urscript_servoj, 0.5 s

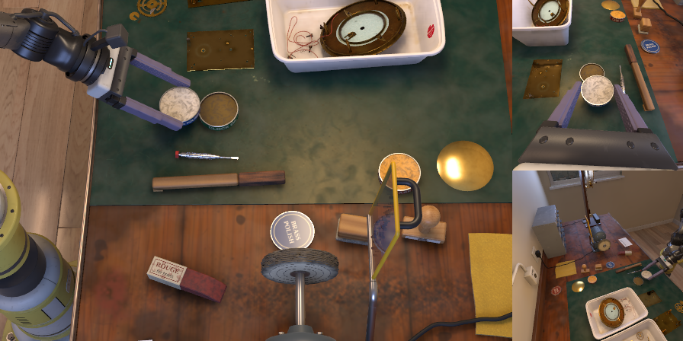R joints -47 -27 59 113 -90 38 -49, 337 147 49, 76 -9 -65, -12 -99 0, 61. Camera 515 -478 1146, -5 42 -91, 100 1 -5
servoj([-0.8219, -0.4628, 1.0256, 1.9715, -1.5700, 0.6606, -0.8473])
rq_move(59)

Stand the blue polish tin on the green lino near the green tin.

servoj([-0.8895, -0.4848, 1.0723, 1.9906, -1.5660, 0.6969, -0.7783])
rq_move(91)
